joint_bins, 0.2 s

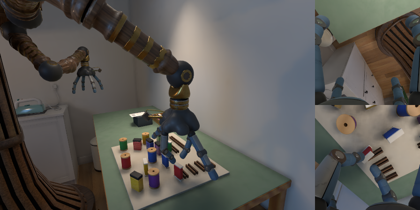R joints 100 88 -125 81 99 -55 -14, 343 -830 97, 1 7 -100, 99 -16 0, 24, tips 0 -22 179, 146 0 158, 0 22 178, -146 0 157. L joints -84 58 94 137 -64 -110 41, 447 140 252, 0 0 -100, 0 -100 0, 195, tips 0 110 179, 110 0 179, 0 -110 179, -110 0 179. Torso joints 455. Base. Camera -55 -1157 409, 67 70 -24, 71 -70 -5

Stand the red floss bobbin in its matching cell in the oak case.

127 126 128 124 128 128 126 32 128 128 128 128 128 128 128 128 128 128 128 128 128 128 128 128 128 128 128 255 128 128 128 128 128 128 128 128 128 128 128 128 128 128 128 128
